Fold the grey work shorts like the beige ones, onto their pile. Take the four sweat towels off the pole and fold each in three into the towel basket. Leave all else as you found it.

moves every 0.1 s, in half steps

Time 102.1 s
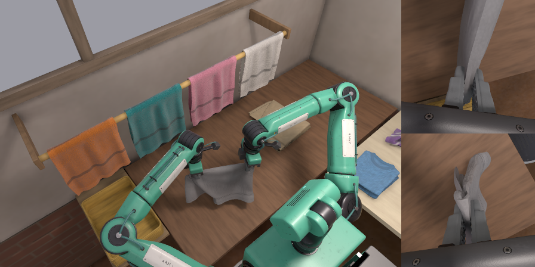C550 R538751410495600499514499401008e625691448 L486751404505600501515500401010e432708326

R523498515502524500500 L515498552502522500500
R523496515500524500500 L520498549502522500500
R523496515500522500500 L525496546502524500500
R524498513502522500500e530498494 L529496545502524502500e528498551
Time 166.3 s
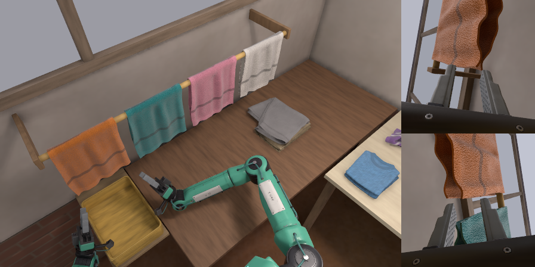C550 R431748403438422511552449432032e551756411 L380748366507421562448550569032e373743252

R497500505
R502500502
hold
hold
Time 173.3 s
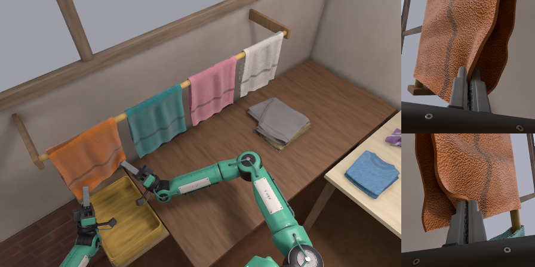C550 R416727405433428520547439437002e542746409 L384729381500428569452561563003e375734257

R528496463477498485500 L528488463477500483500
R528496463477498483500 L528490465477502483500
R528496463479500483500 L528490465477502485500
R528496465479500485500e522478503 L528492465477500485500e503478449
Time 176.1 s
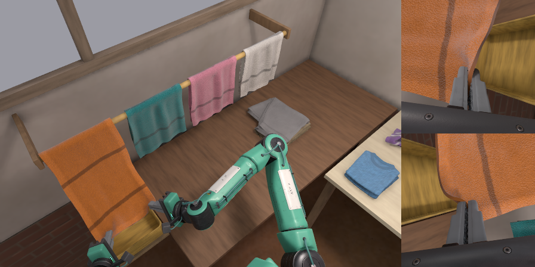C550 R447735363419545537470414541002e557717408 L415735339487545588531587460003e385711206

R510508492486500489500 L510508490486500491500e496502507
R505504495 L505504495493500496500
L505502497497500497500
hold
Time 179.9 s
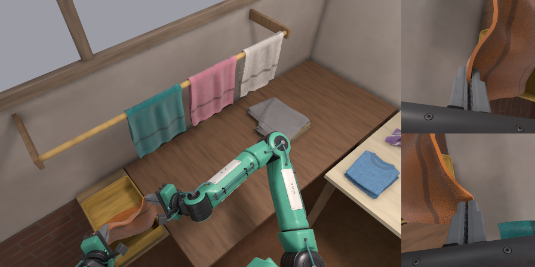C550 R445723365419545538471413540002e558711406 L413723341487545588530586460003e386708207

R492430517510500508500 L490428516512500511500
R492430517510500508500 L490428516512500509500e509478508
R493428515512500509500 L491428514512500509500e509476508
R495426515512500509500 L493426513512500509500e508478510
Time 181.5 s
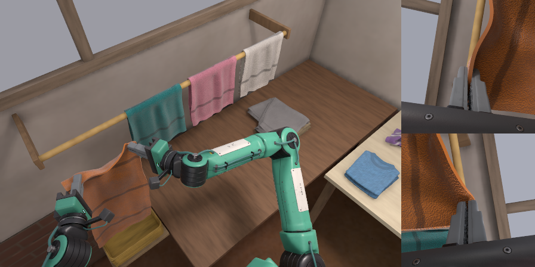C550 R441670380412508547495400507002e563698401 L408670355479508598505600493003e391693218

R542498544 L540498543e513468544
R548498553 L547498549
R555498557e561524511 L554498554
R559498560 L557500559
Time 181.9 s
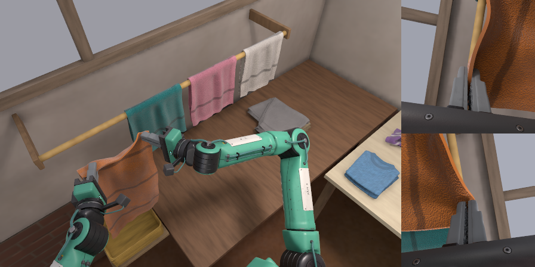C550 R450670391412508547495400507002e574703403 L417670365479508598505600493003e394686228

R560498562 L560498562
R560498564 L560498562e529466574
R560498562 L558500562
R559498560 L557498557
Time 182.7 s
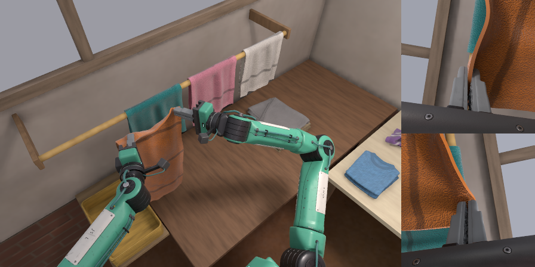C550 R473671417412509547494401508002e599715404 L439671391479509597505600492003e407674256

R543508548497500497500 L545510548
R542512550 L541512548498500498500
R542514550498500498500 L541516548497500497500e535496559
R543516548498500500500 L543516546e537496557
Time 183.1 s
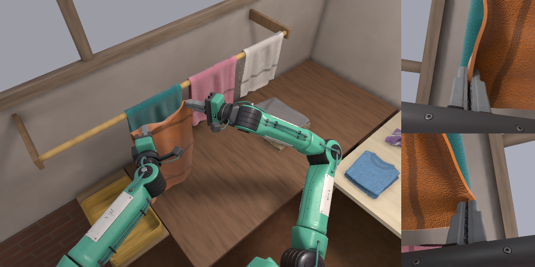C550 R482674428412512547492401510002e607721403 L449674403479512597508599490003e414673269

R543518546497500497500 L543518546498500500500e535500559
R543520548497500497500 L541520548498500500500e533504558
R541522548497500497500 L541522548498500498500e535508559
R539522545 L539522545498500498500e535510557
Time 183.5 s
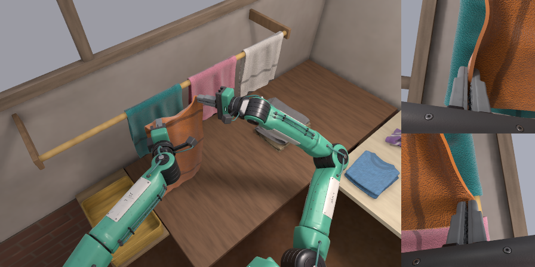C550 R492679439412515546491401513002e613726402 L458678414480514597509599488003e422673281

R533516536498500498500 L533518536498500498500
R523512525 L524512523
R510506510 L510504508
L502500500500500500500
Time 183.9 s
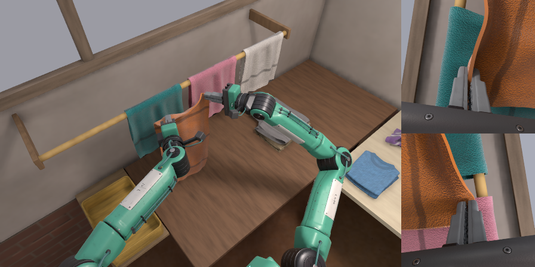C550 R497682446413516546489402514002e617729401 L463682420480515597510599487003e426674287

L499498496
hold
hold
hold
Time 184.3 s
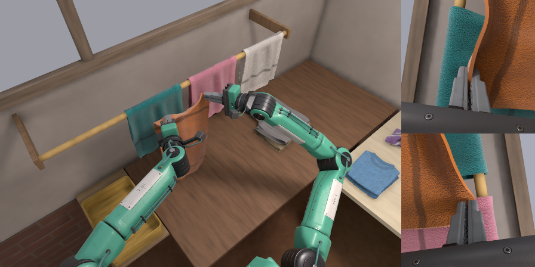C550 R497682445413516546489402514002e617729401 L463682420480516597510599486003e426675288

R499496496 L497496495
R497496493 L495496493
hold
hold
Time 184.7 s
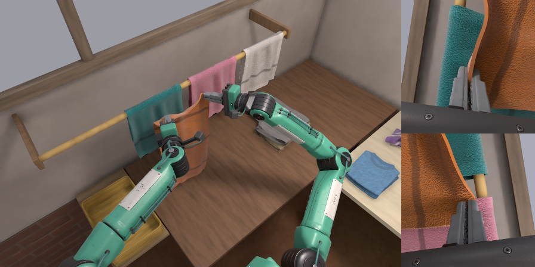C550 R497682445413516546489402514002e617728401 L463681420480515597510599486003e426675287

hold
hold
hold
hold
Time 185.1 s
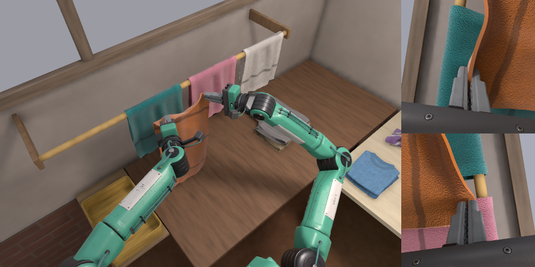C550 R497682445413516546489402514002e617728401 L463681420480516597510599486003e426675287

hold
hold
hold
hold
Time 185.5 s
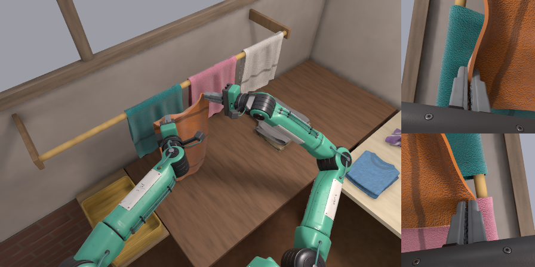C550 R497682445413516546489402514002e617728401 L463681420480515597510599486003e426674287

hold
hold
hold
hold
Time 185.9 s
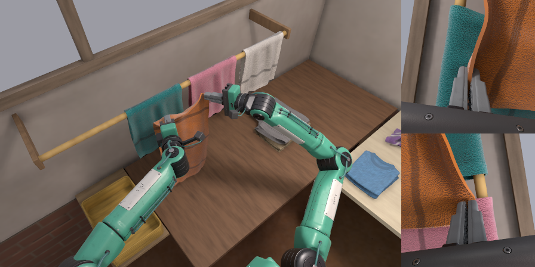C550 R497682445413516546489402514002e617728401 L463681420480516597510599486003e426674287

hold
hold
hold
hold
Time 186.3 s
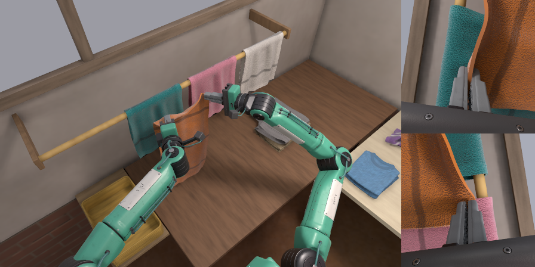C550 R497682445413516546489402514002e617728401 L463681420480516597510599486003e426675287

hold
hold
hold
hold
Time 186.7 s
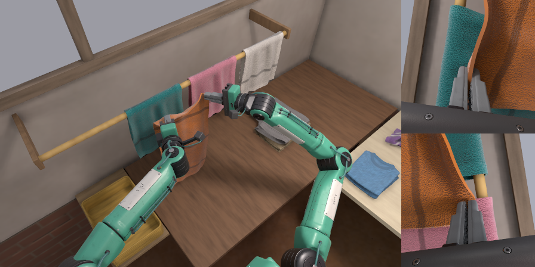C550 R497682445413516546489402514002e617728401 L463681420480516597510599486003e426675287

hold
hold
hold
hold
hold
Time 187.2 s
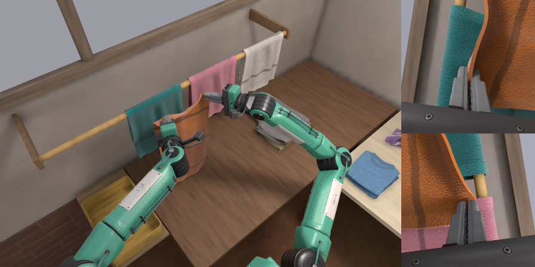C550 R497682445413516546489402514002e617728401 L463681420480516597510599486003e426675287

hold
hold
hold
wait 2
R495506503498500500500 L496508501498500498500
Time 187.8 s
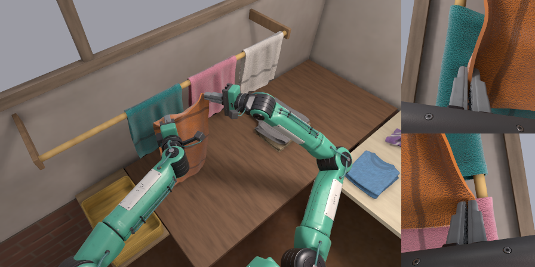C550 R497682445413516546489402514002e617728401 L463682420480516597510599486003e426675287

R492518509497500497500 L492520507497500497500
R489534512495500497500 L490536510495502497500
R490544510495500497500 L490544510493502494500e493516515
R493548503493500494500 L493548503491500492500
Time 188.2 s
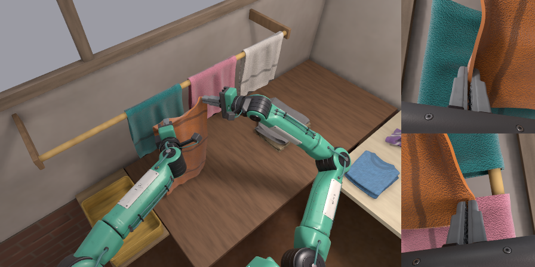C550 R494690448413520545487403518002e616730402 L461690423481521596513597482003e424677289

R501546494490500492500 L501548494490500492500
R507548485486500489500e511502494 L508548483486500489500
R513548478484500488500 L513546476484500488500
R516544471484500488500 L518546471484500488500
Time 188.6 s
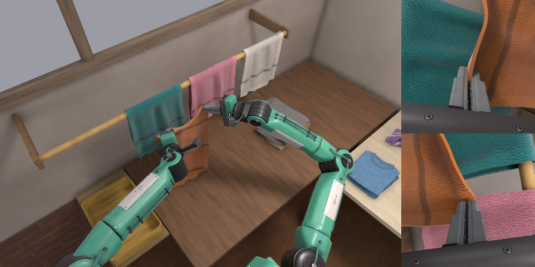C550 R497701445415531543480406528002e619732400 L463700420483531593521594472003e422679290

R518544471486500489500 L518544471484500488500
R519542469486498489500 L518544471484500488500e498502500
R521540470486498489500 L519542467486500491500
R522538466486500489500 L524538464488500491500
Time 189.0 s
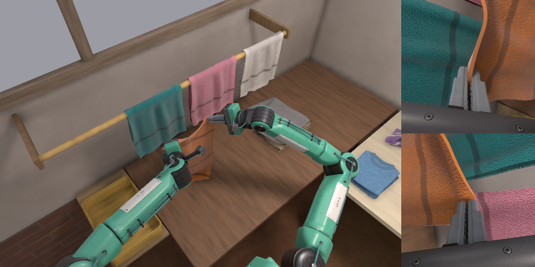C550 R501710440418541539473411537002e623734398 L467710414486542590527589463003e421679289

R522538466486500489500 L524536464486500489500
R522538466486500489500 L522538466486500489500
R522536466488500489500 L522538466486500491500
R524536466488500489500 L522536466486498491500
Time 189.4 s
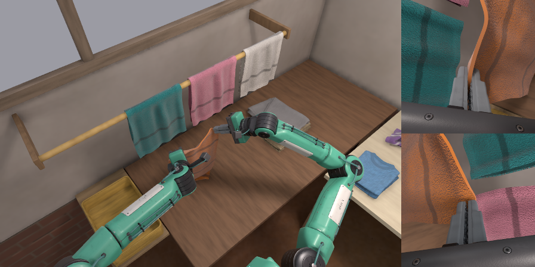C550 R506718433421551535467417545002e628736396 L472718407489552585534582454003e420680289

R524536466488500489500 L522536466488498491500e502500502
R522536466488500489500 L522538466488498491500
R522538466488502489500 L522536466487500493500
R522538466488502489500 L522538464485500493500
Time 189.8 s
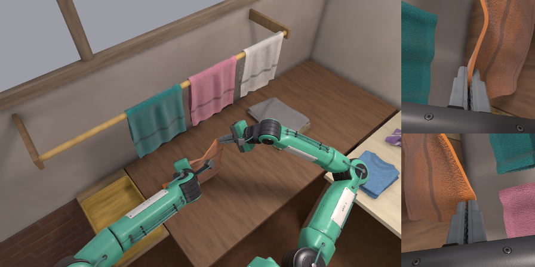C550 R511727426426559531461424553002e632737393 L477727400492560580539576447003e419680289

R523536468488500489500 L522536466485498493500
R522536466490500490500 L524536466488498491500
R524538466490502490500 L524538466488498491500
R524538466488502487500 L522538464485498493500e503504507
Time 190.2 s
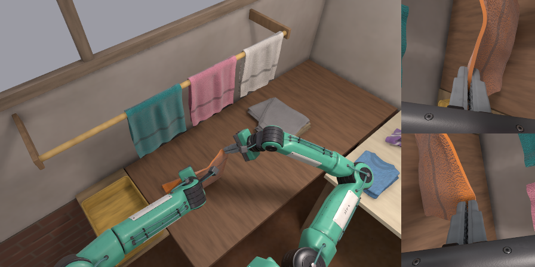C550 R516735420431567527456432558002e635740390 L482735394494567574544568441003e419682290

R522536466488500487500 L522536464485498493500e505502507
R524536464488502489500 L522536464488498491500e500506508
R524534466490502490500 L522536466488498491500e498510510
R518528471491500492500 L518530471489500494500
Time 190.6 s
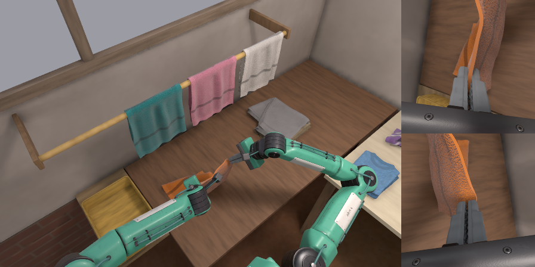C550 R521743413436574522452440564002e639741387 L487743387497574567548560436003e419682291

R512518480493500494500 L512520480493500496500
R507510487 L507508487
R501502494498500498500 L502502492498500500500
L499498496498500500500
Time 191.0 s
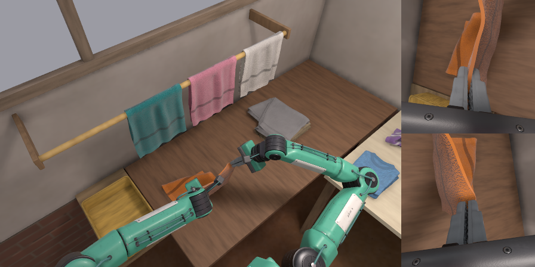C550 R522745411438576520451443566002e640742386 L488745385498576565549557434003e419683292

hold
hold
hold
hold
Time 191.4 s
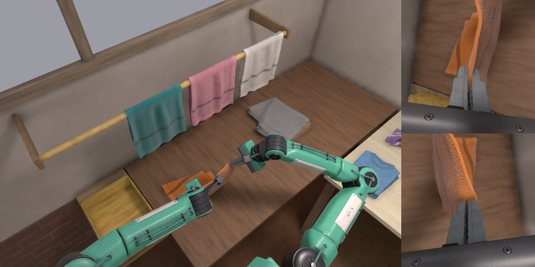C550 R522745411438576520451443566002e640742387 L488745385498576565549557434003e419683292

hold
hold
hold
hold
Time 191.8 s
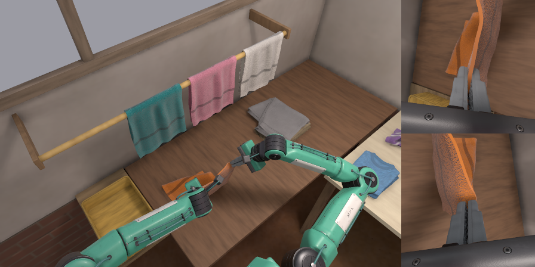C550 R522745411438576520451443566002e640742387 L488745385498576565549557434003e419683292

hold
hold
R504504489497500495500 L506506491497500497500
R510512482495502493500 L512514482493498496500
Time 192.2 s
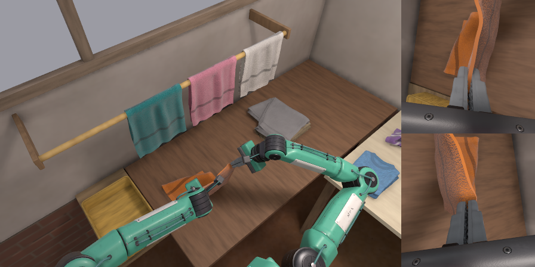C550 R523746410439577519450444566002e640742387 L489746384499577563550555433003e419683292

R516520475494504489500 L518522475486496497500
R523528470491504486500 L521526468484496497500
R526532467489502483500 L522530466482496496500
R524532466489504483500 L522532466481496494500e509506516
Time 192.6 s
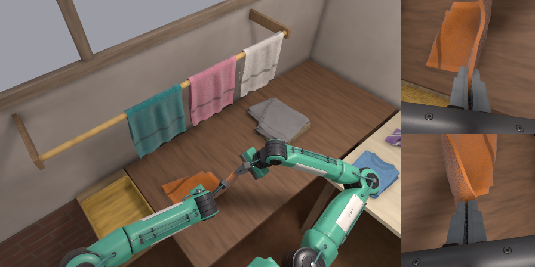C550 R528752404448584516447454571002e641742386 L493752378499584554553546429003e421684295

R524530466491504484500 L522532466481496494500
R524530466491504484500 L522532466483496494500
R524532466491502484500 L524534466484498497500
R522532466491502486500 L522532466484498497500
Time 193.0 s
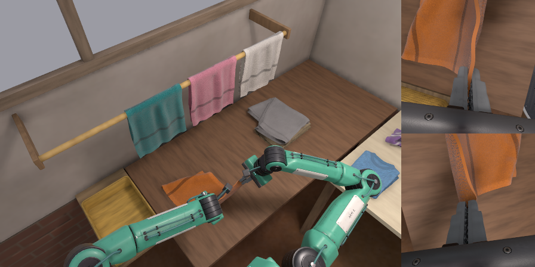C550 R533759398458590511444464575002e642743385 L498759372501590543556536425003e423686298

R524532466491502486500 L522532466485498495500
R523532468491502486500 L522532466485498495500
R523532468491500486500 L521532468485500495500e509512516
R521532468492500488500 L521530468487500495500e511510517
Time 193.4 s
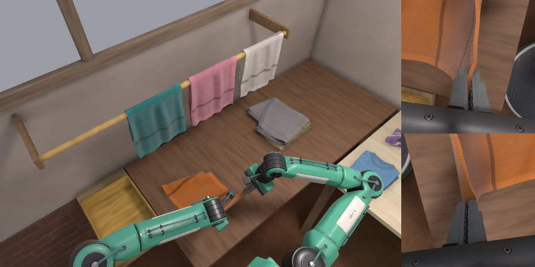C550 R538767392467594506442475577002e643744383 L503767366504594533558525422003e424688302

R518524473494502491500 L516524473488498497500e507512516
R512516480495502493500 L511518478490498498500
R506508489 L504510489
L501502494
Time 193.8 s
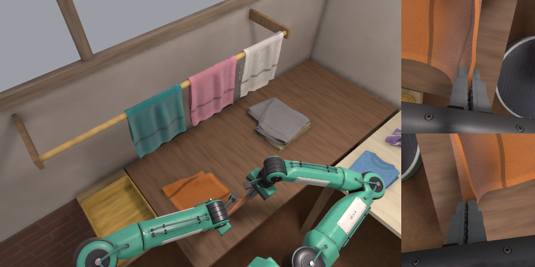C550 R540770388471596504442479578002e645745382 L505770362505596528559520422003e425690304

hold
hold
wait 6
R498490500502500498500 L500490500502500500500
R498480502504500499500 L498480500503500503500
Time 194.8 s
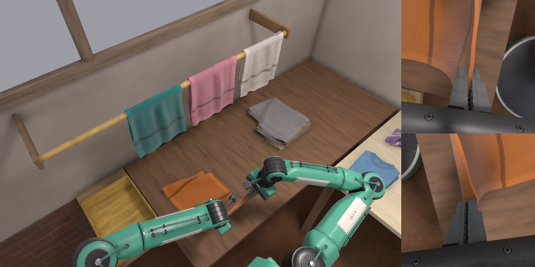C550 R540769389471596504441479578002e644744382 L505769363504596529559521422003e425690304

R498470502506500501500 L498470502503500505500
R497462503508500502500 L497462503503498507500
R497458505508500502500 L497458503505498507500
R497456505508502502500 L495458505505500507500
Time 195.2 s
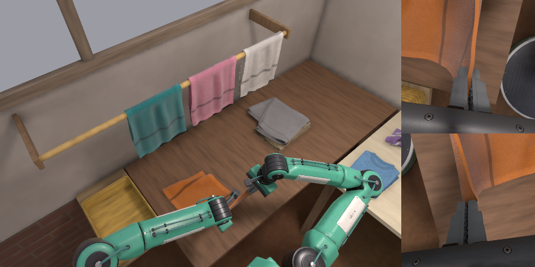C550 R539762390470595509442474577002e642743384 L505762364500595532558526423003e427686302

R497458503508502502500e492486507 L495458505505500507500e515476487
R497458503508500502500 L497456505505498507500
R497456505508500502500 L497456503505498507500
R497458505508502502500 L495458503505498507500
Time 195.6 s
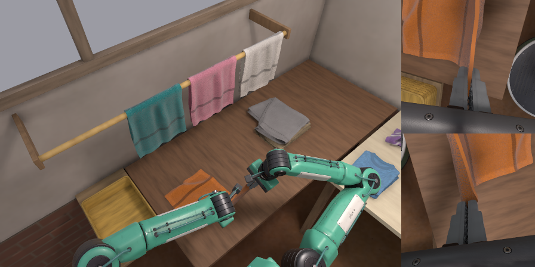C550 R539754392469594515443469576002e640740386 L504753365495594535557531424003e430681299

R497456505510502502500 L495458505507500508500
R497458505510500502500 L497460503506500509500
R497466503508500502500 L498464502
R498474502 L498474502503498505500
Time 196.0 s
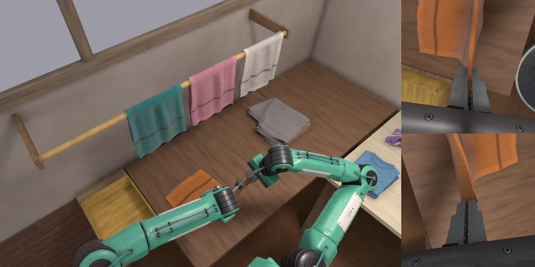C550 R538746393467592520444464574002e638738388 L503745366490592538556537425003e432678297

hold
R500494498502500500500
hold
hold
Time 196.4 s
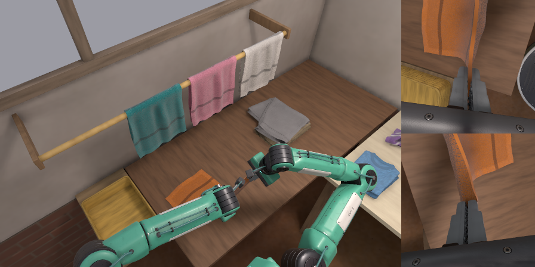C550 R538744394467592521444463574002e638737388 L503744367489592538556538426003e433677296

hold
hold
hold
hold
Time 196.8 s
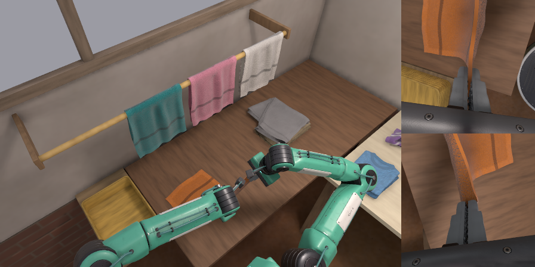C550 R538744394467592521444463574002e638737388 L503744367489592538556538426003e433677296

hold
hold
hold
R501508496498500498500 L501506494498500500500
R503518495497498497500 L504518491497498497500
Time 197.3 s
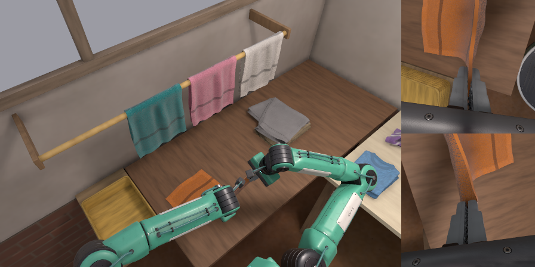C550 R538745393467592521444463574002e638737388 L503744367489592538556537426003e432678297

R505530495493496494500 L509532488495496495500e501510513
R506538493491496494500 L511538486493496492500e501514515
R506544493489496494500 L511542486491496492500e498518518
R506544493489494494500 L509544486490494492500e495522522
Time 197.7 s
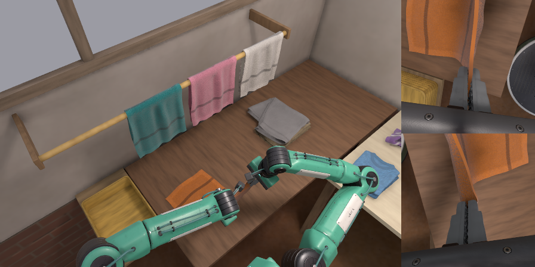C550 R539753393470595514440470574002e640740387 L505753364493594533560530426003e432680299

R506544493490494492500 L507544487491494492500e493524521
R506544493491496492500 L507544487492496490500e491526521
R505544495491496492500 L507544487490496490500e493526521
R505542495490494492500 L508544490490494490500
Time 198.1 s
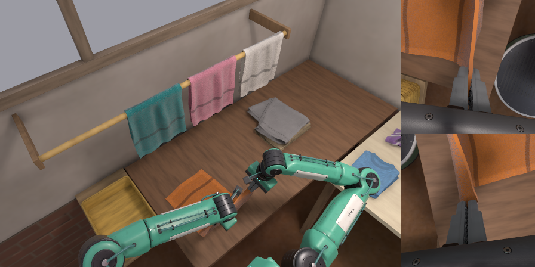C550 R541763392475597506436479574002e641742386 L507763362498597526564521426003e431685303

R505546495486496489500 L508546490488496489500
R503548495484496488500 L506548489486496487500
R503548495484496486500 L506546489485496485500
R503546495484498486500 L506546489485498485500
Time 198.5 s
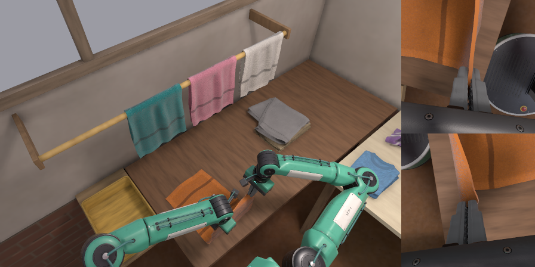C550 R541773391483598494432493573002e640743387 L509773361506598517568508427003e428693308

R505544495484498486500 L506544489485498483500e477548520
R503542495483498486500 L506542491485496483500
R501538496485498485500 L501538494485498485500
R498536502485498485500 L498536500484500486500
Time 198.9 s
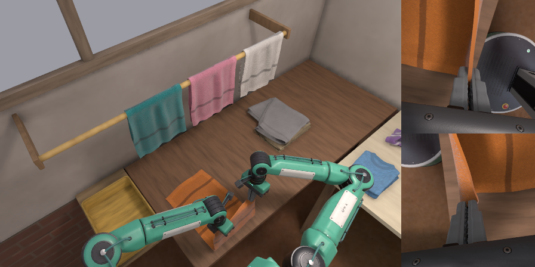C550 R542783391493598482432509572002e636744390 L510782360518598506569492428003e423703312

R490532510486498487500e466496525 L490532508484500486500
R485530515486500487500e459496530 L483530515485500485500
R477528522487500485500e454498535 L475528521487500485500
R472526525487500485500e445498537 L472526525486498487500
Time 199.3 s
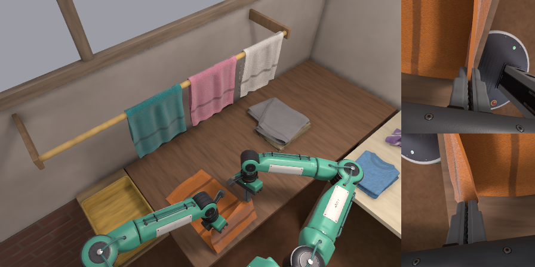C550 R539790394503596471433524570002e629744396 L507789363528596496567477429003e417716314

R472524525486500487500 L472524527486498487500
R474522525486500487500 L474522525486500487500
R475522523488500487500 L475522523486500487500
R475520523490500490500 L475520523488500489500e492546507
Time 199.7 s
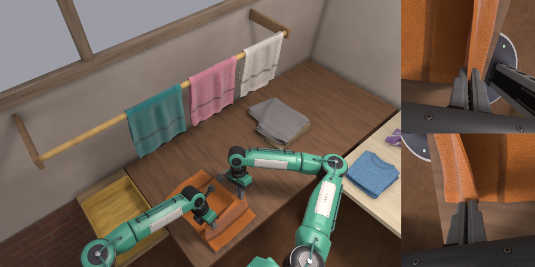C550 R533795400513591462436537567002e617744403 L501795369537592486565464433003e413728315

R475518523490500490500 L475518523490500490500e498538508
R474518525490500490500 L475518523490500490500e497540505
R472518525490500490500 L472516525490500490500e500542508
R474514525490500490500 L474514525490500490500e506540511
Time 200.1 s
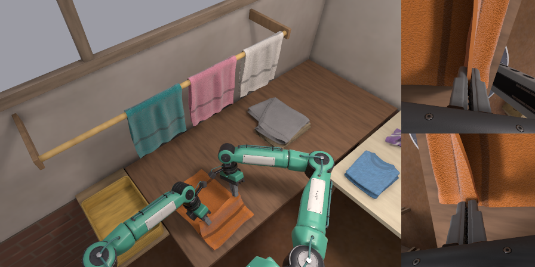C550 R527800406519587454439547564002e607746407 L495799375544587479561453436003e412735316

R477510520492500490500 L477510522491500492500e506534509
R485506513495500493500 L485506513493500494500e507524508
R492502507 L493502505e505514505
Le503506503
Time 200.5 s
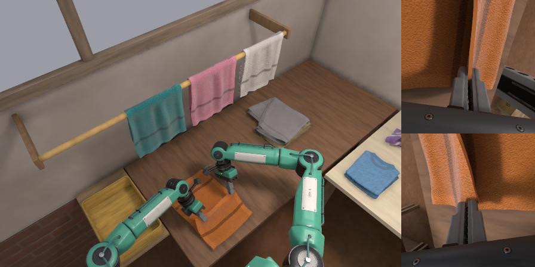C550 R524802409524584451442553562002e600746410 L492801379548584475559448439003e413740317

R500498498500500500500
hold
L498498498498500498500
hold
